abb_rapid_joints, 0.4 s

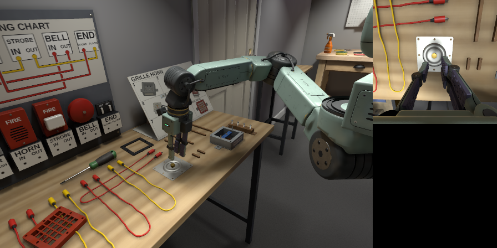R joints 38 107 -79 120 -77 86 72, 625 183 69, 13 6 -99, 20 -98 -4, 27. Torso joints 614. Base. Camera 130 483 449, 73 -52 -44, -60 -80 -6
MoveAbsJ [38.5,107.3,-79.0,119.7,-76.8,86.1,72.0], vmax, fine, tool0;
g_MoveTo 27.3;
Set_torso [614.0];
Set_base [0.0,0.0,0.0];

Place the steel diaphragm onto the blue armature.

MoveAbsJ [32.4,105.7,-83.8,110.1,-72.9,90.4,67.6], vmax, fine, tool0;
